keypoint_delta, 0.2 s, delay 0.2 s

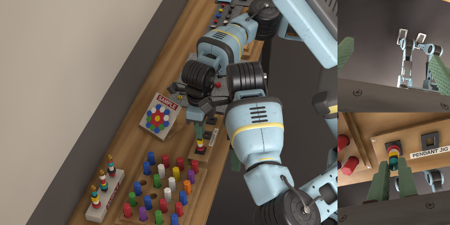R 34 1128 1197, 1 100 -1, 30 1 95, 13. L 124 947 944, 0 100 0, 30 0 95, 110. Base. Camera 2040, -3 66 75, 100 5 0

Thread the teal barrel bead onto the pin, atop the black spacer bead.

R500500501496500488503500510 L500500500 B500500500
